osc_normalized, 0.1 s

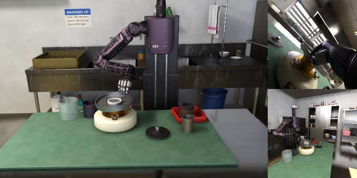R 426 -171 149, 62 -6 -78, 78 7 62, 0, tips 17 42 102, 17 51 104, 3 43 104, -10 40 100, -23 44 91. Base. Camera 1669 64 601, -94 -14 -32, -14 99 -2

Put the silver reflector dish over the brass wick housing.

[-0.007, -0.006, -0.025, 0.014, -0.018, 0.010, 1.00, 0.000, 0.000, 0.000, 0.000, 0.000, 0.000, 0.000, 0.000, 0.000, 0.002, -0.007, -0.004, 0.000, 0.000, 0.000, 0.000, 0.000, 0.000]
